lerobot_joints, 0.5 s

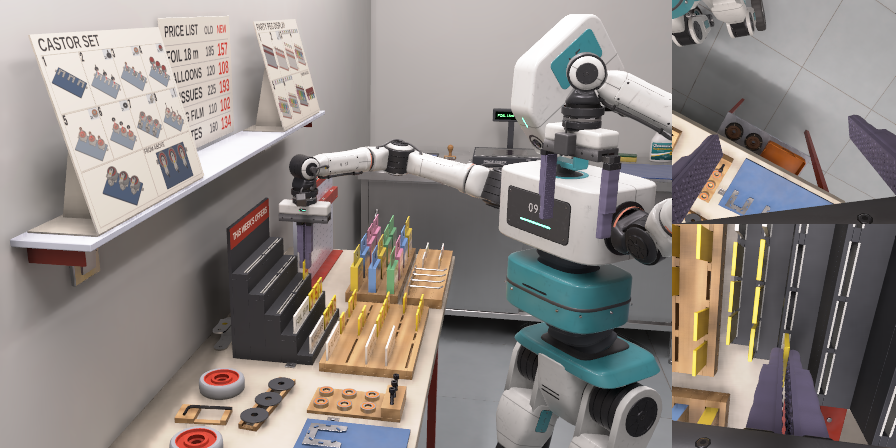R joints 111 63 -110 75 -81 91 -40, 501 -475 159, 0 -1 -100, 78 -63 1, 4. L joints 163 49 -122 93 -44 115 -139, 330 300 443, 0 0 -100, 0 100 0, 128. Torso joints 383. Base. Camera 1277 1258 807, -43 -86 -27, -89 45 -1
{"right_j1.pos": 111.0, "right_j2.pos": 62.6, "right_j3.pos": -110.2, "right_j4.pos": 74.8, "right_j5.pos": -81.1, "right_j6.pos": 91.1, "right_j7.pos": -40.4, "right_grip.pos": 3, "left_j1.pos": 163.3, "left_j2.pos": 49.3, "left_j3.pos": -121.8, "left_j4.pos": 93.4, "left_j5.pos": -43.9, "left_j6.pos": 115.3, "left_j7.pos": -138.5, "left_grip.pos": 100, "t1.pos": 383.3, "forward.pos": 0.0, "left.pos": 0.0, "turn_left.pos": 0.0}

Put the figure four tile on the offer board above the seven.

{"right_j1.pos": 110.4, "right_j2.pos": 62.6, "right_j3.pos": -110.2, "right_j4.pos": 74.1, "right_j5.pos": -80.7, "right_j6.pos": 90.7, "right_j7.pos": -41.0, "right_grip.pos": 17, "left_j1.pos": 163.3, "left_j2.pos": 49.3, "left_j3.pos": -121.8, "left_j4.pos": 93.4, "left_j5.pos": -43.9, "left_j6.pos": 115.3, "left_j7.pos": -138.5, "left_grip.pos": 100, "t1.pos": 383.3, "forward.pos": 0.0, "left.pos": -0.1, "turn_left.pos": 0.0}
